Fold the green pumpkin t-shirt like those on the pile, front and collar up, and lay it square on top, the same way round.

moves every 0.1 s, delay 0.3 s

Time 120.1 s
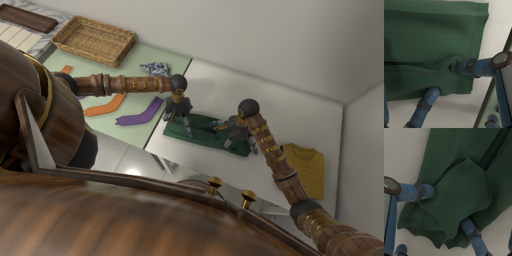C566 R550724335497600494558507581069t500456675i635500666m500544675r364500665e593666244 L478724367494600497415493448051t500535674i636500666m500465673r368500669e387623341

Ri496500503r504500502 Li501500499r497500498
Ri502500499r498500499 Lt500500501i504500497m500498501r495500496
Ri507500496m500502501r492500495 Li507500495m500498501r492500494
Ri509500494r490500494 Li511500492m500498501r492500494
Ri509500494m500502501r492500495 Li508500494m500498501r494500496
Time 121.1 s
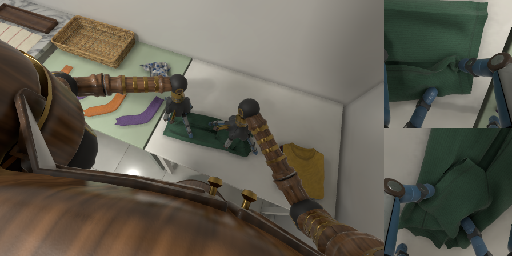C566 R550723335497600494558507581075t500454679i637500665m500548678r363500665e593666244 L478724367494600497415493448063t500540678i636500666m500457678r363500665e387623341

Rt500499500m500504501 Lt500503500i505500495m500494500
Rt500489500m500513500 L500499500500500500500t500510500m500486500r496500496
Rt500488500m500516500 Li505500496m500485500
Rm500515500 L500500499m500488500
Rm500512500 Lr496500496
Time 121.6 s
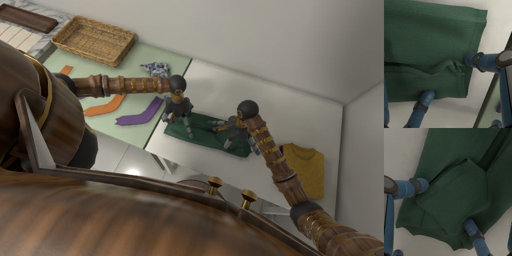C566 R550723335498600497558504581098t500440679i645500659m500558679r354500657e593666243 L478724367495600498415495448087t500554679i641500662m500447678r356500660e386624340

R501501499 Li503500497m500495500r497500497
Lt500499500i501500499m500501500r498500498
Rt500501500i501500499m500501500r501500501 Lm500503501r499500499
Ri500500499m500498500r502500502 Li501500499
R501501499i499500500 L501500499
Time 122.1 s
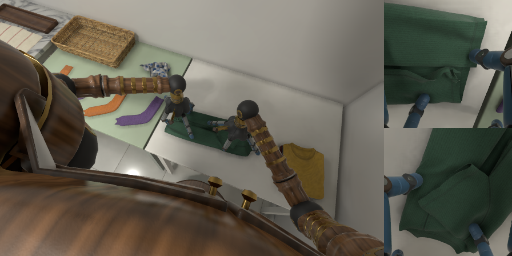C566 R550724335498600497558504581123t500431679i645500659m500573679r354500657e593666243 L478724367496600498415495448107t500561679i643500660m500434678r357500660e386624340

Rt500501500m500498500 L500501499m500502500r498500498
R500501498r501500501 Lt500499500
Rt500501500i504500496m500498501 Li502500498m500502500
R500501498 L500500498
Rt500501500 Lt500499500
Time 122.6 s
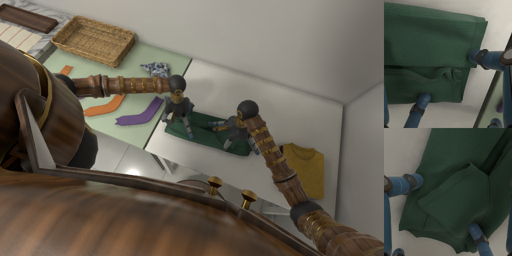C566 R550724335498600497558504581120t500432679i639500663m500572678r356500659e593666243 L478724367496600498415495448103t500560679i641500662m500437679r359500662e385624340

Rm500498500
R500502498
hold
Li504500496
Ri506500495
Li505500496r495500496
R500501498i505500496 Li505500496
R500499498i505500496r499500499 L500498499t500501500r495500496
R500495498t500498500i504500496 L500495499t500502500i504500496r496500497
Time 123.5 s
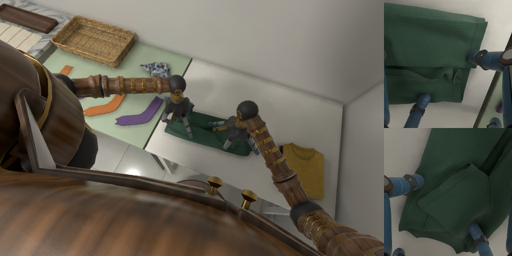C566 R550724335499600497558503581119t500433679i639500664m500572678r356500660e593666243 L478724367496600498415496448101t500559679i639500664m500437679r360500663e385624340

R500492498t500497500i504500497r498500498 L500492499t500503500i503500497
R501491499i504500496r497500497 L500489499i503500497
R501490499i503500497 L501488499i505500496r499500499
R501489498t500502500m500498500 L501488499t500498500i504500497m500502500
R501488499501500500500t500508500m500493500 L500489499t500493500m500507500
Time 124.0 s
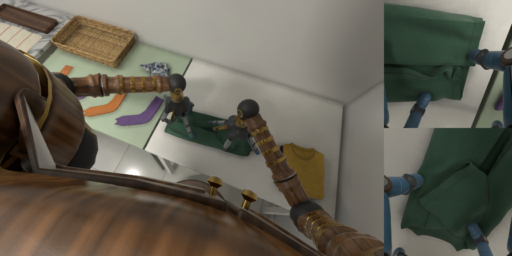C566 R550722335498600497558504581119t500432679i643500660m500570679r357500660e593666243 L478722367496600498415495448102t500560679i643500661m500438679r355500659e385623340

R501488499t500512500m500488500r497500497 L499489499t500488500m500512500r498500498
R500489500500499500500t500512500m500488500 L499488498500499499500t500488500m500512500
R499489501t500512500m500488500 L499488497500496499500t500488500m500512500
R499490503499498500500t500513500m500488500 L497488496501494499500t500488500m500512500
R498490505499497500500t500513500m500488500 L496488495502494499500t500488500m500512500
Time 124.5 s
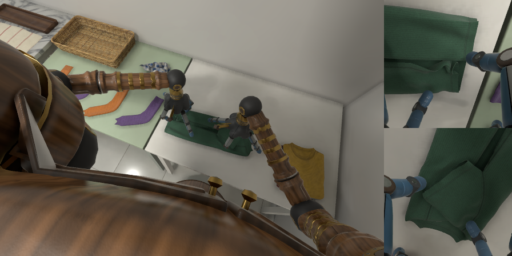C566 R550715335498600497558503581102t500440679i646500658m500562679r357500660e594666244 L478716367496600498415495448085t500552679i645500659m500447679r356500660e384621341

R496489508500497501500t500513500m500488500 L493488493502493499500t500488500m500512500
R496489511500497501500t500513500m500488500 L492489491501493499500t500488500m500512500
R495489513500497500500t500513500m500488500 L490489490501493499500t500488500m500513500
R494490514500497500500t500513500m500488500 L490489489501493499500t500495500m500513500
R494491514500497501500t500512500m500488500 L490491488501493499500t500495500m500506500
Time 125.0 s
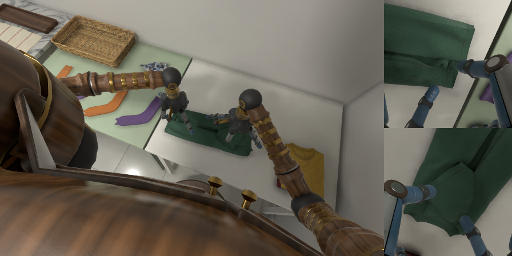C566 R549710338498600496555505583067t500459679i646500658m500545679r358500661e595664250 L476710365498600500421498439052t500534679i645500659m500463679r357500660e379620337

R494492515500497501500t500506500m500488500 L490492488502492499500t500498499m500503498
R494493515500497501500t500503499m500496499 L490494489502492499500t500491496i499500501m500510494r500500499
R493493515500497501500t500510495i496500503m500487494r499500499 L491495489501493499500t500499499i501500499m500502499r498500498
R493494515500497501500t500501500i501500500m500496500r496500497e504488524 L492496489501494499500t500495498i499500500m500508497r499500499
R493495515500498500500t500504498i499500501m500493497r497500497 L492496490501494499500t500491496i496500503m500514493r501500500
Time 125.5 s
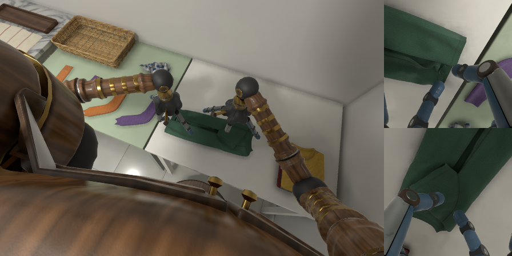C566 R545705347498600494549506587029t500478679i646500658m500526679r358500661e597660262 L470705359501600503431502427024t500522678i645500659m500478678r357500660e371620328

R494495516500498501500t500509495i495500504m500485492r501500500 L492497490501494500500t500487493i493500505m500520489r505500504
R493495516500498501500t500498501i501500499m500503501r498500498 L492497490501494500500t500492496i494500505m500512493r506500505
R493495516500498501500t500501500i499500501m500498500r501500501 L493497489501494499500t500510506i511500490m500485509r490500491
R492495515500498501500t500505497i494500505m500493496r506500505 L493497490501494499500i514500488m500484509r489500490
R492496515500498501500m500488493 L493498490501494499500i512500490r490500491
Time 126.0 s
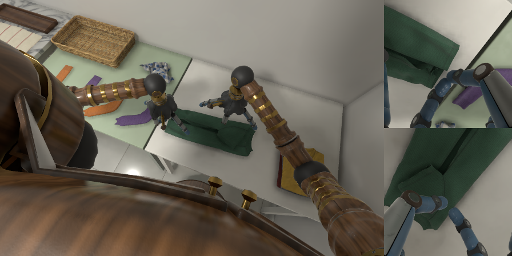C566 R541702356497600493545508589004t500488674i642500661m500512672r357500660e598654274 L465703355502600505441505420000t500510673i634500668m500495670r365500667e366621319

R492496516500498501500t500492504i504500496m500508505r496500497 L493498490501494500500i509500492
R493497516500498501500 L494498491501495500500i505500496r498500499
R493497515500498501500 L495498491500495499500
R493497514 L494499491500495499500
R493497513500499500500 L494499491501496500500
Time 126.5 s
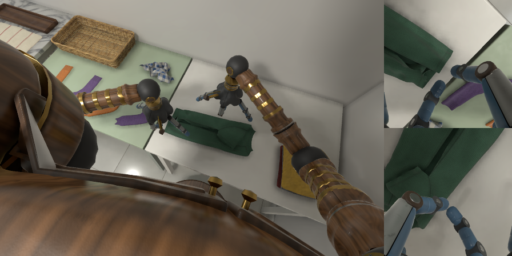C566 R536700366496600491542509590009t500485676i641500662m500513675r357500660e595648284 L461702350502600507450507414021t500520679i645500658m500480679r354500657e362622311

R494498512500498500500i501500500 L495498492501496500500
R494499512 L496498493501496499500e497498493
R495499511500499501500 L496499493500497500500e495494498
R495498510500499501500 L496499493500497500500e495491502
R496498509 L498499494501497500500e495491504
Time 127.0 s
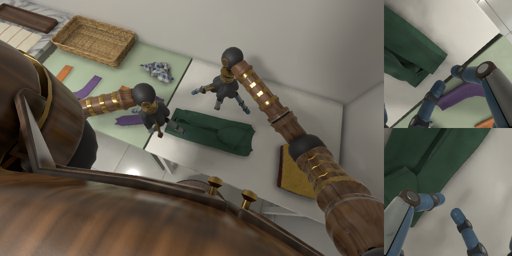C566 R533699374496599490539511592022t500479679i647500657m500520678r355500658e592643293 L458701346503600508458509410021t500521679i646500657m500479679r354500657e359622304

R496499507 L498499495501498500500e496490506
R498499504 L499499496500499500500e497493505
R499499500 Le499498502
hold
R501499499500499500500
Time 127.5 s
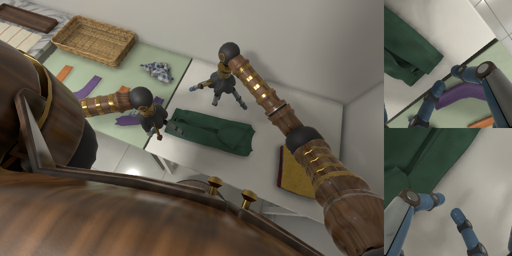C566 R530699379496599489538512592022t500479679i646500657m500520678r355500658e589639299 L456701343503599510462510408021t500521679i646500657m500479679r354500658e356618304

R501499499
L500500499
hold
hold
hold
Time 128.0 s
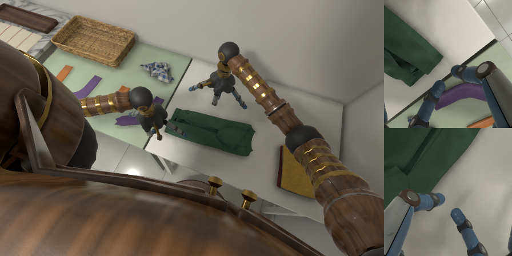C566 R530699379496599489537512592022t500479679i646500657m500520678r355500658e589639299 L456701343503600509463510408021t500521679i646500657m500479679r354500658e356617305

R502499498
hold
hold
R500499499
hold
R498499499
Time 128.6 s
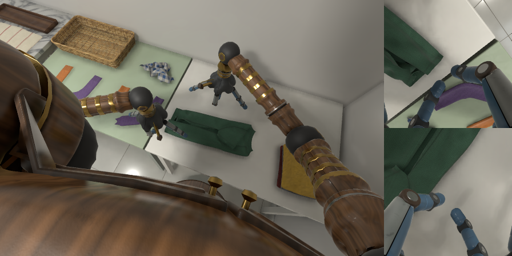C566 R530699379496599489537512592022t500479679i646500657m500520678r355500658e589639299 L456701343503600509463510408021t500521679i646500657m500479679r354500658e356617305

R494499500500501500500 L501500499
R489500502501502500500 L502500499500501500500
R485500503501502500500 L503501498500502500500
R483499502500502500500e490494510 L503501498500503500500
R482499502500503500500e490494510 L503501499500503500500
R480501503501503500500e487495509 L503502499500503501500
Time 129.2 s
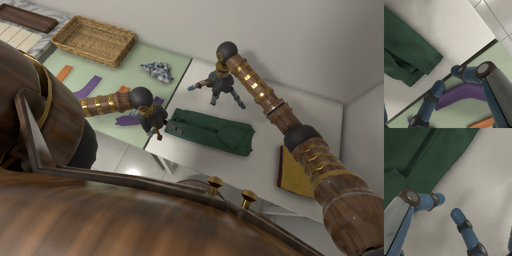C566 R527700380496599490538511592022t500479679i646500657m500520678r355500658e587638300 L456702343503600509462510408021t500521679i646500657m500479679r354500658e356617305

R479501503501503500500 L504502499500503501500
R478501503501503500500 L504502499500503500500
R477501503501503500500 L504503499500503500500
R476502503501504500500 L504504499500504501500
R476503503501504500500 L504504499500504501500
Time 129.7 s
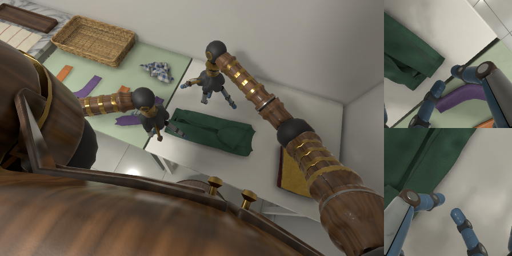C566 R517700382496599490543511590022t500479679i646500657m500520678r355500658e581636304 L457703343503600509457509410021t500521679i646500657m500479679r354500658e357617308

R477504502501504500500 L504504499500504501500
R478504501501504500500 L504505499500504501500
R478504500501504500500 L504505500500504500500
R479504500501504501500 L504505500500504500500
R481505499501504501500 L504505499499504501500
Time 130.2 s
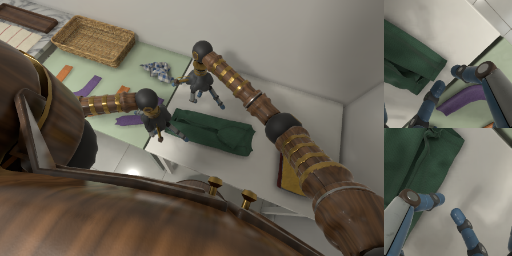C566 R503702385496599491549510586022t500479679i646500657m500520678r355500658e571634308 L459705343502600508451508413021t500521679i646500657m500479679r354500658e359618311

R483506498501505500500 L504506499499504501500
R485505497501505500500e489497503 L504506500500504501500
R487506496502504500500 L503506500500504501500
R488506495502503500500 L503506500500503501500
R488508494501502500500 L503506500500503500500
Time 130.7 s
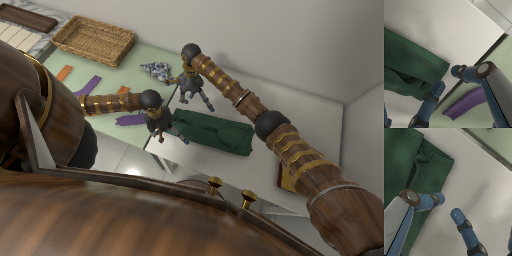C566 R492705385495600492557510582022t500479679i646500657m500520678r355500658e562633310 L461709344501600507444507417021t500521679i646500657m500479679r354500658e361618315

R490508495501502500500 L503506500500503500500
R490509495501502500500 L503507501500503501500
R491510495501502500500 L503507501500502501500
R493510495501503501500 L502506501500502501500
R494509495 L502506500
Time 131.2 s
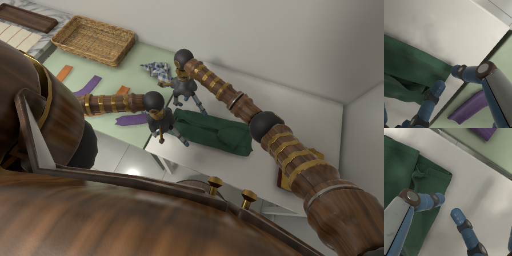C566 R485710383495600494561508579022t500479679i646500657m500520678r355500658e558634309 L463713344501600507439506421021t500521679i646500657m500479679r354500658e364619318

R494509495501502500500 L502506500500502500500
R495508495 L502505500500502500500
R497507495501501500500 L502504500500502501500
R498506496501502500500 L502504500
R498506496 L502504500500501500500
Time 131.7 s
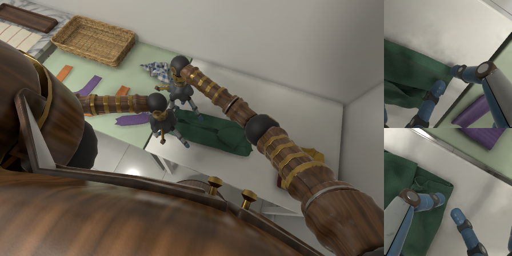C566 R481715381495600495565507576022t500479679i646500657m500520678r355500658e555636307 L464717345500600506435504424021t500521679i646500657m500479679r354500658e366620320

R499504496501501500500
R500502497 L500501499
hold
L501499499
hold
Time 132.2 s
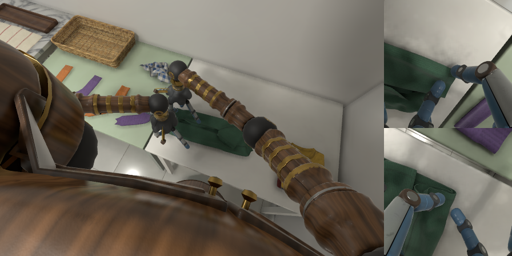C566 R479719380495600496567506574022t500479679i646500657m500520678r355500658e554637306 L464719346499600506434504425021t500521679i646500657m500479679r354500658e367621321

hold
R501500498 L501501499
R501501498 L501502498
R501503497 L501504498501501501500
R502504497 L502505499
R502505497 L502505498
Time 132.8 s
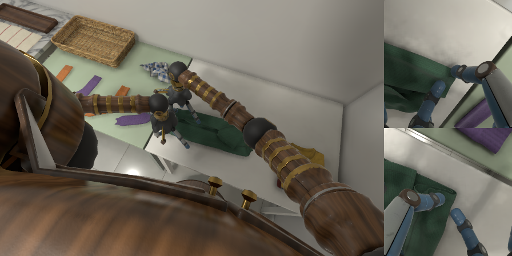C566 R479720380495600497567506574022t500479679i646500657m500520678r355500658e554638306 L465720346499600506434504425021t500521679i646500657m500479679r354500658e367621321

R502504497 L502504498
R501503496500499501500 L501504499
R501502497 L501503499
R501501498500500500500
hold
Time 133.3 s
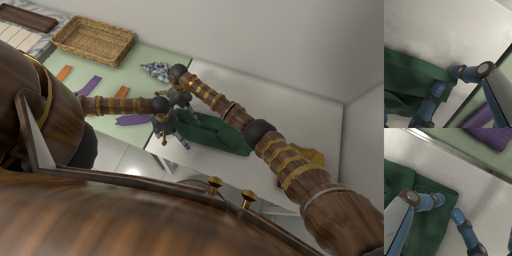C566 R480722379495600497567506574022t500479679i646500657m500520678r355500658e554639305 L465722346499600507433504426021t500521679i646500657m500479679r354500658e369622322

hold
L500500499
R500501499 L500501499
R500503499 L501502499
R501504498
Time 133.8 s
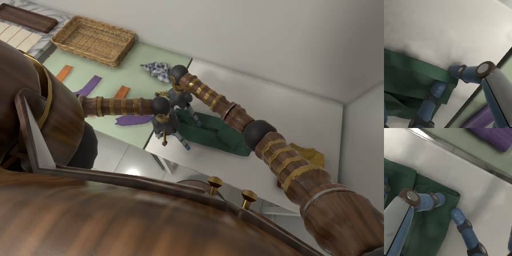C566 R480723378495600496566506575022t500479679i646500657m500520678r355500658e554639304 L465723346499600507433504426021t500521679i646500657m500479679r354500658e369623322

R501503498
R501502498 L500500499
R501502498
Rm500501501
L500501499
hold
